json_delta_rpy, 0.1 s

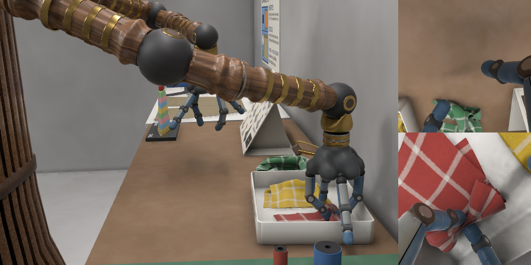R 846 -195 34, 0 0 -100, 100 1 0, 1, tips 0 -12 175, 116 0 177, 0 8 172, -129 0 171. L 540 247 164, 1 -1 -100, -65 76 -1, 70, tips 0 45 179, 146 0 158, 0 -45 179, -146 0 157. Base. Camera 589 -1220 522, -5 97 -26, 100 5 -4

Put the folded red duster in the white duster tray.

{"right": {"position": {"x": -0.2, "y": -0.2, "z": -0.6}, "thumb": {"thumb_x": 0.0, "thumb_y": -9.5, "thumb_z": 5.0}, "index": {"index_x": 8.6, "index_y": 0.0, "index_z": -4.5}, "middle": {"middle_x": 0.0, "middle_y": 11.4, "middle_z": 7.1}, "ring": {"ring_x": -5.8, "ring_y": 0.0, "ring_z": -3.9}}}
